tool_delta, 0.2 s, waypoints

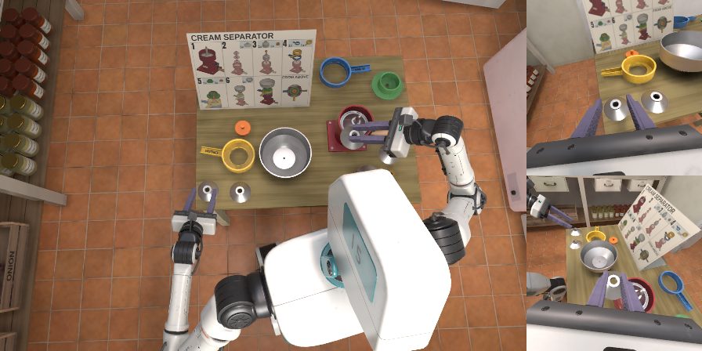R 270 994 360, -66 71 24, 34 0 94, 27. L -202 1170 213, 7 64 77, 100 0 -9, 56. Base. Camera 1979, 0 97 23, 100 0 0

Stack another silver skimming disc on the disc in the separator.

R517544483488501512473 L500500500 B500500500
